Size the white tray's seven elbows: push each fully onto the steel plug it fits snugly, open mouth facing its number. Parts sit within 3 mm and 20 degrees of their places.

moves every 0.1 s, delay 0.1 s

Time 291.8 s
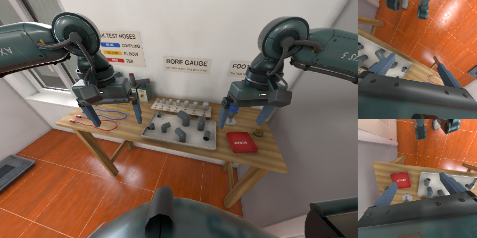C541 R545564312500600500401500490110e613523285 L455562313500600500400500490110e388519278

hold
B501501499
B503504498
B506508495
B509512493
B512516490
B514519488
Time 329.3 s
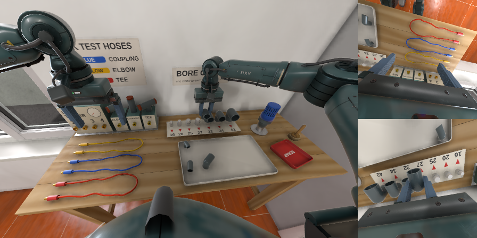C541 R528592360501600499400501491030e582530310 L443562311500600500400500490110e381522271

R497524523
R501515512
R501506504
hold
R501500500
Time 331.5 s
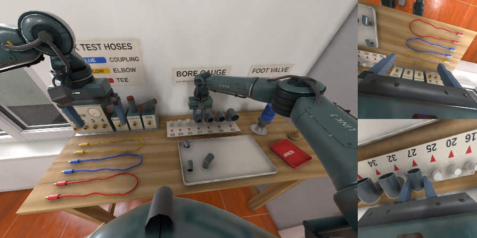C541 R525608371501600501401501490030e572540314 L443562312500600500400500490110e381522272

R501502500
R501499500
hold
hold
R501499500499500500512
hold
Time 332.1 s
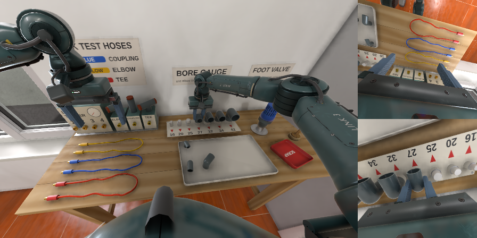C541 R525608369501600501401501490030e573539313 L443562311500600500400500490110e381521271

R500500500
hold
R499492500500504500500
R500479500500513500500
R500470497500527500500
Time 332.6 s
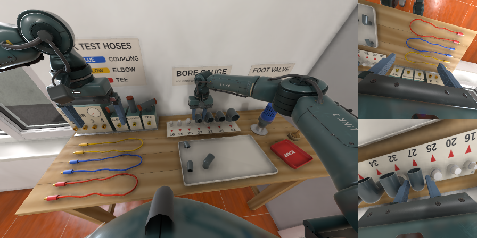C541 R525607369501600500400501492042e572539313 L443562311500600500400500490110e381522271

R501470492500542500500
R501477484500552500500
R501487476500556500500e518485493
R501496471500557500500e518487493
R502501470500557500500
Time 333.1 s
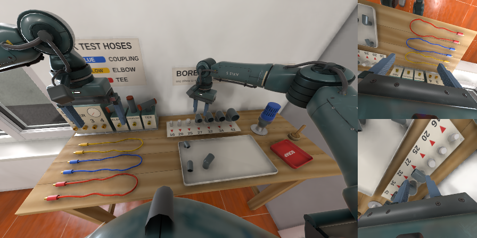C541 R525594363501600500422500562042e578531311 L443562311500600499400500490110e381522271

R502504469499557500500
R501505470499557500500
R501505470500558500500
R501505470500558500500e514493492
R501505470500557500500e513492492
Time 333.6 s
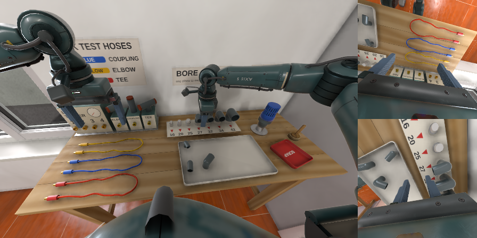C541 R526596347501600500514500599042e587528307 L443562311500600499400500490110e381522271

R502506470500556500500e511494493
R501506471500556500500e511495493
R502506471500557500500e511496493
R501505470500556500500e509496494
R501506470500557500500e509496494
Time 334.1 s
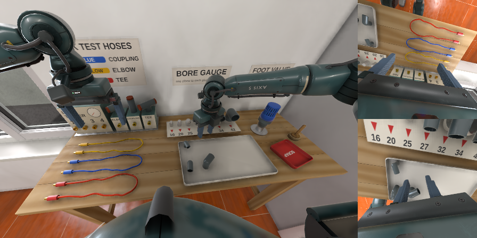C541 R527599331500600500592500538042e593524303 L443562311500600499400500490110e381522271

R501507470500557500500e507496495
R502508469500556500500e507496495
R501510470500547500500
R501513472500533500500
R501512479500518500500
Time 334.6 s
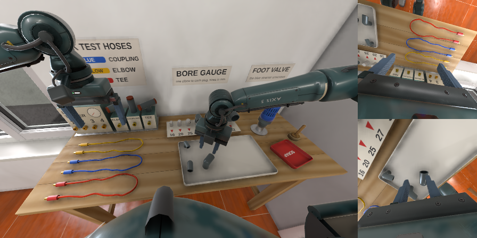C541 R527603315500600500583500445042e597523301 L443562311500600499400500490110e381522271

R501506490500507500500
R500502498499502500500
hold
R500500500
R500503499
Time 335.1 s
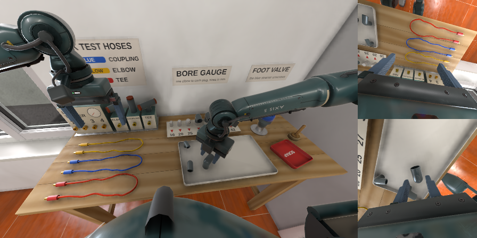C541 R527606309500600500573500432042e597524301 L443562311500600500400500490110e381522271

R499508499500499501500
R499515499
R499520500500499500500
R500520500
R500515500
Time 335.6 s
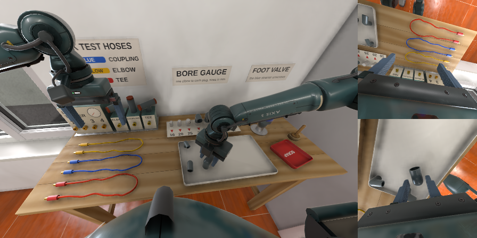C541 R527611309499600500574500433042e596527302 L443562311500600500400500490110e381522271

R500509500
R500504500
hold
hold
R500500500500500500473
hold
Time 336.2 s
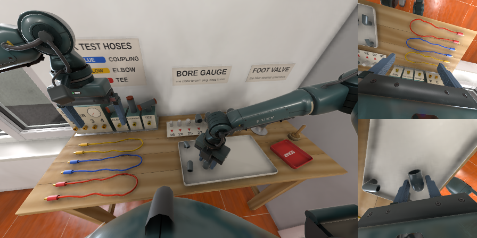C541 R527616309499600500574500433042e595530303 L443562311500600500400500490110e381522271

hold
hold
hold
hold
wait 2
R499487503500491500500
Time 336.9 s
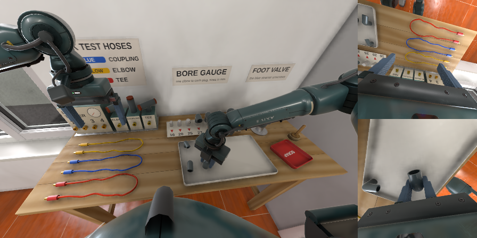C541 R527616309499600500574500433028e595530303 L443562311500600500400500490110e381522271

R498475507500480500500e502483496
R496473513500465500500
R494478518500454500500
R494484522500447500500
R493488524500444500500e490498505
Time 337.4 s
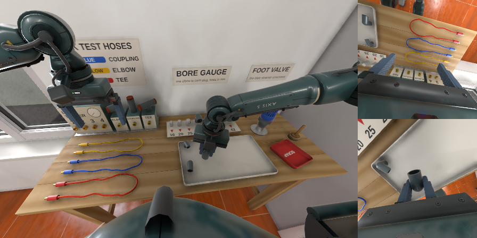C541 R525605315499600500599501483028e595524302 L443562311500600499400500490110e381522271

R493493526500443500500e489499506
R493495527500444500500
R493497527500444500500
R493497527500444500500
R493498527501444500500
